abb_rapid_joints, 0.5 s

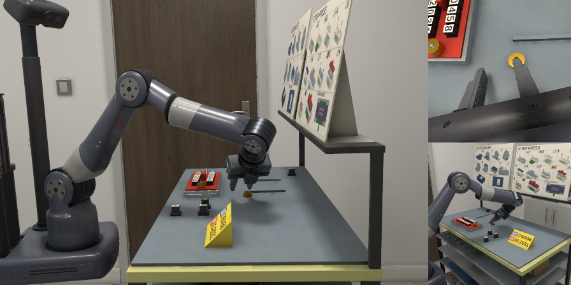R joints 27 47 58 37 101 -125, 544 -97 50, -8 70 -71, 99 11 0, 39. Torso joints 363. Base. Camera 351 -1225 342, 11 98 -15, 99 -11 -4
MoveAbsJ [26.7,47.1,58.4,36.9,100.6,-125.0], vmax, fine, tool0;
g_MoveTo 38.5;
Set_torso [362.8];
Set_base [0.0,0.0,0.0];

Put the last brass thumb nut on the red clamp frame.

MoveAbsJ [23.0,51.0,51.8,36.7,103.5,-123.9], vmax, fine, tool0;
